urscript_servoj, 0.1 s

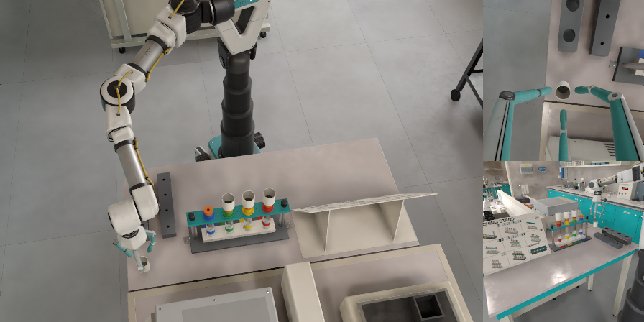R joints 82 59 -97 57 94 -76 -53, 587 -636 112, 0 0 -100, 64 77 0, 55, tips 0 -34 199, 29 17 200, -29 17 199. Torso joints 491. Base. Camera 1296 -630 1624, -50 25 -83, 44 90 1
servoj([1.4268, 1.0299, -1.6942, 0.9899, 1.6408, -1.3209, -0.9223])
rq_move(175)
set_thumb([0.000, -0.034, 0.199])
set_index([0.029, 0.017, 0.200])
set_middle([-0.029, 0.017, 0.199])
set_torso([0.491])
set_base([0.000, 0.000, 0.0000])

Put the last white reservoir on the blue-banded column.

servoj([1.4204, 1.0293, -1.7020, 0.9891, 1.6391, -1.3022, -0.9203])
set_middle([-0.029, 0.018, 0.199])
set_base([0.000, 0.000, 0.0001])
